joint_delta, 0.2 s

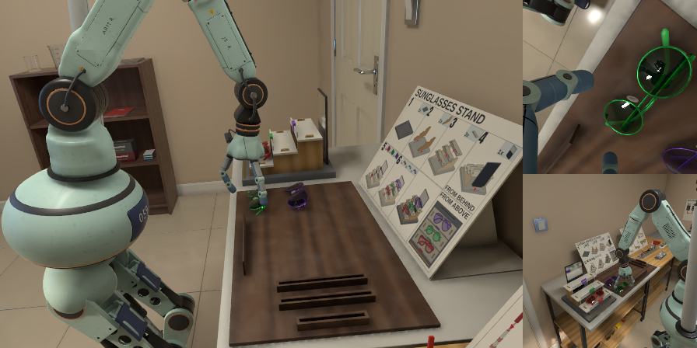R joints -4 27 124 -5 31 6, 332 17 52, -18 -5 -98, 98 4 -18, 126, tips 0 -24 145, 82 47 140, -82 47 140. Torso joints 276. Base. Camera 386 -872 473, 0 92 -40, 100 -3 -9

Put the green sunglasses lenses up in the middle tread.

R502523499495477503499t500500500i500500500m500500500 B500500500
